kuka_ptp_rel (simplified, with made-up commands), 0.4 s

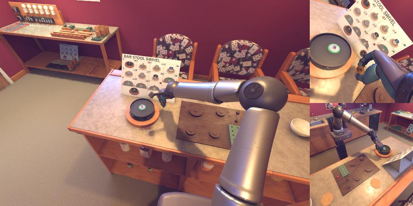R joints 7 51 46 89 106 -27 -131, 620 258 128, 0 0 -100, 90 44 0, 25, tips 15 25 124, 24 64 125, 6 67 126, -10 42 56, -22 42 51. Torso joints 888. Base. Camera 21 172 773, 67 15 -73, 22 -98 0

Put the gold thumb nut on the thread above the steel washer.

PTP_REL {A1 -8.52, A2 4.60, A3 2.85, A4 -8.37, A5 1.69, A6 -4.28, A7 -4.98}
GRIP(10.7)
